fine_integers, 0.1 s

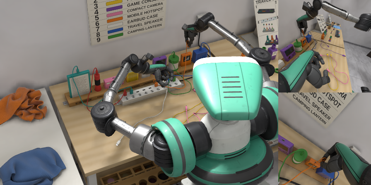R 751 -269 166, 0 0 -100, 100 0 0, 0, tips 15 37 124, 16 55 126, 6 45 63, -10 43 56, -22 41 51. L 500 -31 168, -63 -37 -69, -52 85 2, 10, tips 17 -29 106, 17 -65 108, 7 -43 74, -10 -40 66, -22 -39 60. Base. Camera -654 649 1324, 67 -31 -67, -41 -91 1
75114,-26858,16576,-22237,-22135,5,0,1493,3676,12416,1611,5472,12596,636,4481,6293,-990,4340,5564,-2172,4130,5079,50050,-3102,16791,6453,-22505,2521,1042,1724,-2893,10634,1740,-6537,10791,650,-4334,7380,-970,-4013,6591,-2168,-3904,5963,0,0,0

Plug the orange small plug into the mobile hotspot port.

75236,-26711,15843,-22262,-22171,-15,16,1615,4731,12070,1804,4319,12152,632,4486,6340,-1002,4365,5540,-2130,4104,5145,50114,-3453,16897,6179,-22954,2606,1043,1737,-2810,10625,1735,-6505,10778,649,-4383,7358,-972,-3967,6565,-2153,-3903,5969,-2,5,1
